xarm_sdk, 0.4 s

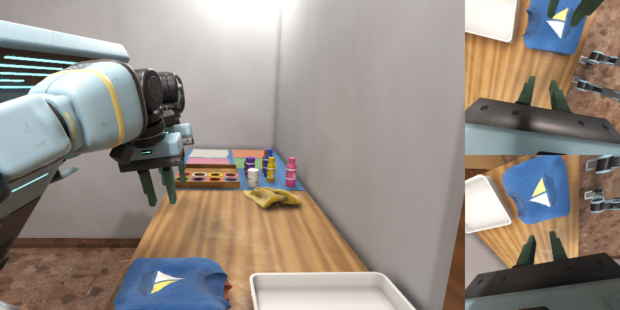R 485 -71 241, 14 19 -97, -99 3 -14, 28. L 487 51 243, 15 -19 -97, -99 -4 -14, 30. Base. Camera 605 -641 455, 2 98 -22, 100 -2 2
right.set_servo_cartesian([484.8, -70.7, 241.3, -171.7, 11.1, -89.9])
right.set_gripper_position(220)
left.set_servo_cartesian([487.0, 50.7, 242.5, -171.8, -10.9, -89.2])
left.set_gripper_position(232)
base.move(0.0, 0.0, 0.0)

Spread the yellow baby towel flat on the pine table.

right.set_servo_cartesian([484.9, -69.5, 241.4, -171.7, 11.1, -89.9])
left.set_servo_cartesian([486.9, 52.0, 242.5, -171.8, -11.0, -89.2])
base.move(6.8, 57.1, 0.1)
